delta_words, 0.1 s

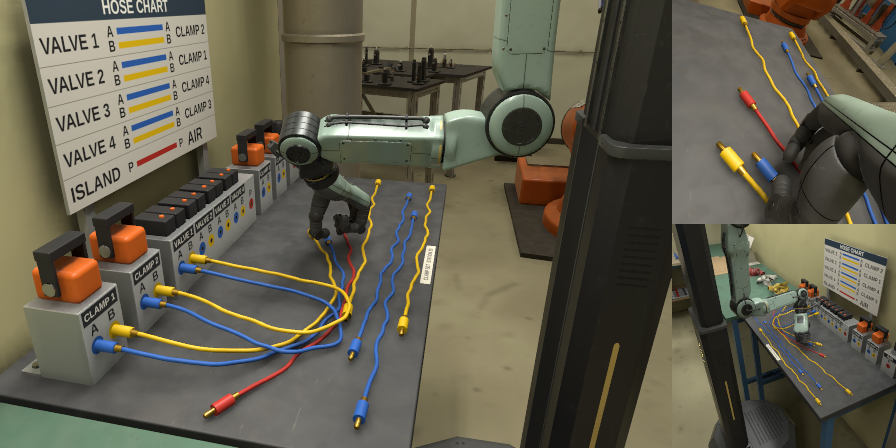R -7 442 978, -16 98 10, 80 7 60, 9, tips 22 37 129, 24 76 131, 8 52 90, -14 49 80. Base. Camera 462, 0 39 92, 100 0 0

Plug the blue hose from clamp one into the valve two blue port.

R left 6 down 13 away 8 tipaway 0 close 1t500500500i500500500m500500500r500500500 B500500500
